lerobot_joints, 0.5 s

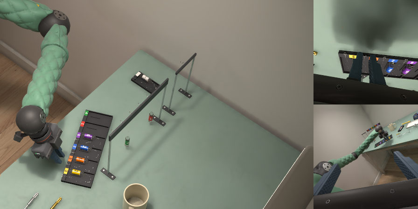R joints 38 45 -17 132 -58 56 -4, 552 -112 399, -6 100 -7, 90 2 -43, 110. L joints 4 65 6 100 -136 99 73, 638 789 42, 9 38 -92, -94 33 4, 14. Torso joints 571. Camera 1510 917 1555, -59 11 -80, 4 99 11
{"right_j1.pos": 38.4, "right_j2.pos": 45.4, "right_j3.pos": -17.0, "right_j4.pos": 131.7, "right_j5.pos": -58.4, "right_j6.pos": 56.2, "right_j7.pos": -3.7, "right_grip.pos": 100, "left_j1.pos": 4.0, "left_j2.pos": 65.3, "left_j3.pos": 5.5, "left_j4.pos": 100.2, "left_j5.pos": -136.3, "left_j6.pos": 99.4, "left_j7.pos": 72.8, "left_grip.pos": 13, "t1.pos": 570.5}

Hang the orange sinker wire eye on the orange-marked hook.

{"right_j1.pos": 38.5, "right_j2.pos": 45.3, "right_j3.pos": -17.2, "right_j4.pos": 131.6, "right_j5.pos": -58.4, "right_j6.pos": 56.2, "right_j7.pos": -3.6, "right_grip.pos": 100, "left_j1.pos": 4.5, "left_j2.pos": 66.2, "left_j3.pos": 4.0, "left_j4.pos": 99.3, "left_j5.pos": -134.3, "left_j6.pos": 98.6, "left_j7.pos": 79.8, "left_grip.pos": 13, "t1.pos": 569.9}
